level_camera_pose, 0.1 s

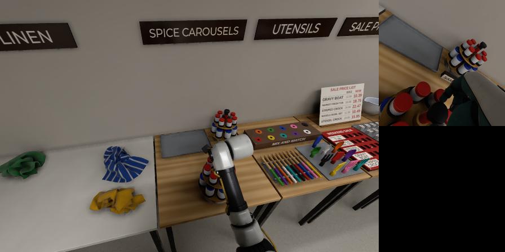R 141 552 449, 0 100 0, -3 0 100, 24, tips 15 19 124, 15 74 126, 6 43 74, -10 41 66, -22 39 59. Base. Head -16 38. Camera 781, 0 62 79, 100 0 0
R535638362500600500497500600024t500500500i500500500m500500500r500500500l500500500 B500500500 E500500

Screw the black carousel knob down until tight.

R535638362500600500452500588025 E499500
